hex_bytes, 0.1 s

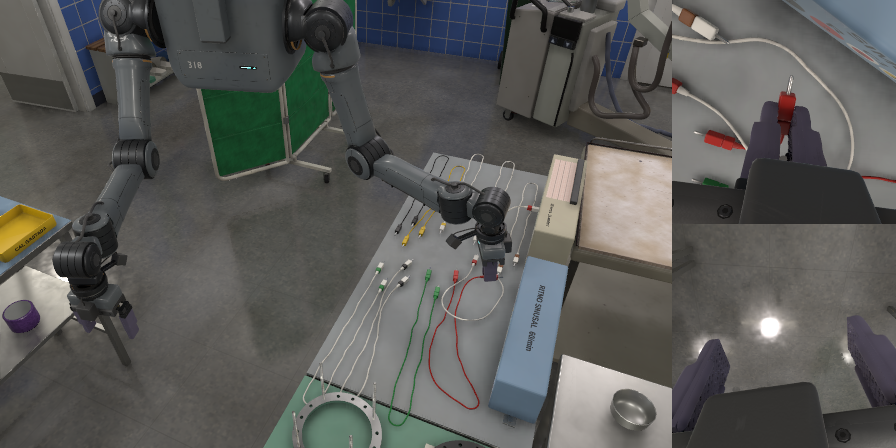R -523 895 725, 0 100 0, -98 0 19, 94. L 345 919 887, 13 99 -1, -5 0 -100, 11. Base. Camera 996, -2 65 76, 100 3 0

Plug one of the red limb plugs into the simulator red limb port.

8008008008008008000008248048117E08008E6FF4800800800
